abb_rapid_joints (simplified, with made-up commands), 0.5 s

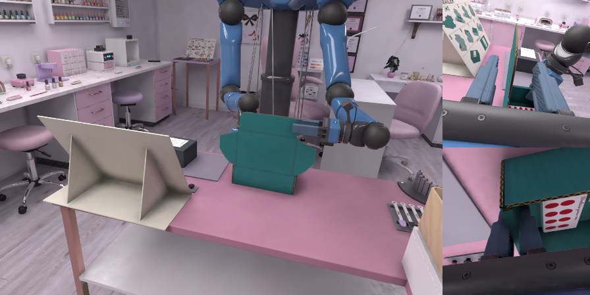R joints -27 5 99 -9 -87 28, 501 -46 47, 34 -1 -94, 4 100 0, 13. L joints 16 34 56 89 -109 89, 597 147 247, -4 -100 -1, -100 4 0, 45. Torso joints 708. Base. Camera 1536 164 546, -89 -25 -39, -28 96 4
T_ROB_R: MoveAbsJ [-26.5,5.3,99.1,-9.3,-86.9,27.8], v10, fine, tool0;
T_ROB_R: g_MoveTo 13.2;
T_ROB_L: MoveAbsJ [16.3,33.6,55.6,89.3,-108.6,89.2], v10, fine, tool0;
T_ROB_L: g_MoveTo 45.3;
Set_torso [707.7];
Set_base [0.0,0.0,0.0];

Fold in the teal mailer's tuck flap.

T_ROB_R: MoveAbsJ [-26.5,5.3,98.3,-9.4,-86.2,28.0], v10, fine, tool0;
T_ROB_R: g_MoveTo 0.5;
T_ROB_L: MoveAbsJ [16.2,33.6,55.6,89.4,-108.4,89.2], v10, fine, tool0;
T_ROB_L: g_MoveTo 0.0;
Set_base [0.0,0.1,0.0];
